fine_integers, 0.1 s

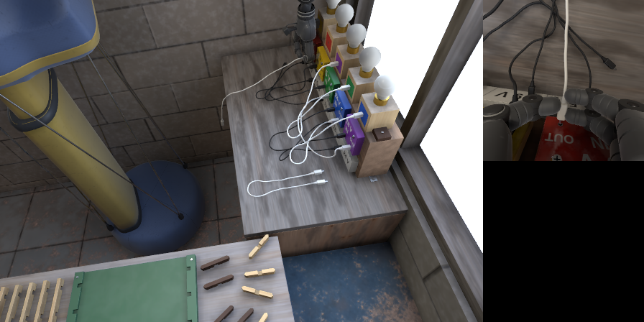R 836 -123 880, 3 -1 -100, 16 99 0, 4, tips 0 -15 158, 15 10 159, -15 13 160. Camera 297 -1047 1683, 14 57 -81, 93 -36 -10
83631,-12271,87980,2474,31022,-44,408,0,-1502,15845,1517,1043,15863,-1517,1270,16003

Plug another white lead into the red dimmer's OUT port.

84049,-12469,88056,2475,31006,-63,0,0,232,14729,1517,-186,15152,-1517,-272,15119
